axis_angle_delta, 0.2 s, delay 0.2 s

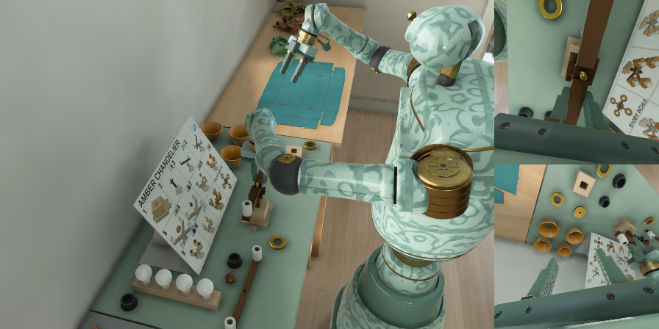R 482 -366 324, 35 33 -88, -68 73 1, 62. L 499 -33 136, 1 1 -100, 100 1 1, 23. Base. Camera 247 920 1047, 22 -72 -66, -96 -27 -3

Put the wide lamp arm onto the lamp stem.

right position: 0.0 0.0 0.0
left position: 0.0 0.0 -1.0; rotation: 0.98 -0.19 -0.05 0.3; gripper: 0.0
